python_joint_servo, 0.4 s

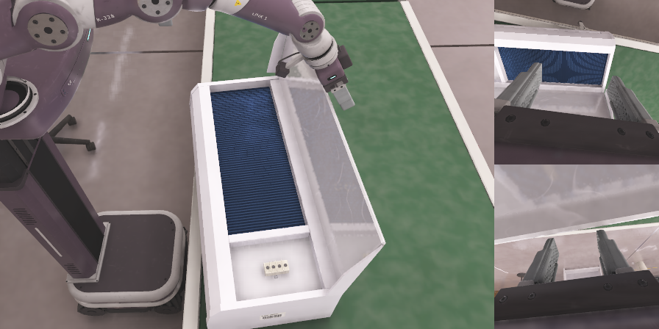R joints -11 70 0 49 -4 32 7, 725 -63 410, 49 7 -87, -12 99 0, 56. L joints -23 9 0 125 0 46 23, 343 73 548, 0 0 -100, 0 100 0, 94. Torso joints 955. Camera 504 -725 1027, 0 60 -80, 100 -2 -1
right.servo_j([-0.199, 1.220, 0.002, 0.847, -0.064, 0.554, 0.121])
right.gripper.move(0.056)
left.servo_j([-0.394, 0.164, -0.005, 2.182, -0.002, 0.800, 0.394])
left.gripper.move(0.094)
torso.move(0.955)

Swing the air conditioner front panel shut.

right.servo_j([-0.199, 1.098, 0.075, 1.009, -0.075, 0.467, 0.133])
left.servo_j([-0.395, 0.162, -0.004, 2.184, -0.002, 0.800, 0.396])
